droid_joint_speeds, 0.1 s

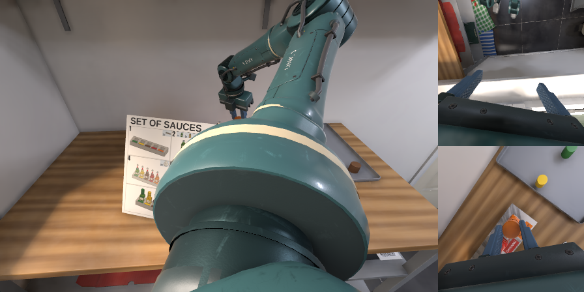R joints 29 122 -71 84 -77 55 83, 144 -763 1034, -13 -33 -93, -93 38 -1, 33. L joints 135 35 -114 87 126 -97 46, 459 189 1254, 0 0 -100, 0 100 0, 110. Torso joints 456. Base. Head -76 36. Camera 51 -84 1399, 20 -78 -59, -97 -25 0

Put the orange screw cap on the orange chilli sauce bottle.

[-0.44, -0.29, 0.41, -0.53, 0.23, 0.63, 1.30, 0.79, 0.00, 0.00, 0.00, 0.00, 0.00, 0.00, 0.00, 0.00, 0.000, 0.000, 0.000, 0.00, 0.00, 0.00]
